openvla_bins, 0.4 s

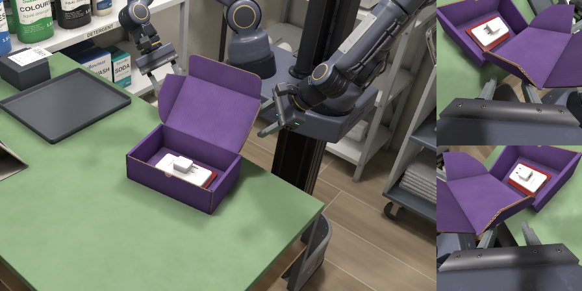R -126 -153 1350, 45 87 19, -88 47 -6, 54. L 110 -58 1265, -67 42 61, -15 -88 44, 53. Base. Camera 881, 8 -77 -63

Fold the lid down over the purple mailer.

117 132 84 119 111 124 128 107 128 86 116 135 139 128 128 128 128
